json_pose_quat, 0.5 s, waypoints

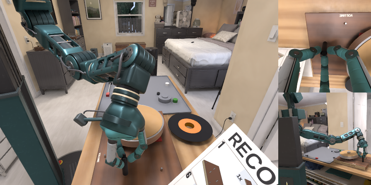R 203 -593 102, -4 -4 -100, 83 56 -5, 16, tips 0 -18 152, 14 8 151, -13 8 151. Base. Camera 115 -830 423, 43 77 -47, 87 -49 -1
{"arm": {"position": [0.203, -0.593, 0.102], "rotation": [0.008, -0.471, -0.882, 0.026], "gripper": 0.016, "thumb": [0.000, -0.018, 0.152], "index": [0.014, 0.008, 0.151], "middle": [-0.013, 0.008, 0.151]}, "base": [0.000, 0.000, 0.000]}

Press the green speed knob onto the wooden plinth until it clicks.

{"arm": {"position": [0.250, -0.564, 0.146], "rotation": [0.002, -0.385, -0.923, 0.022], "gripper": 0.034, "thumb": [0.000, -0.025, 0.152], "index": [0.023, 0.013, 0.152], "middle": [-0.023, 0.013, 0.152]}}
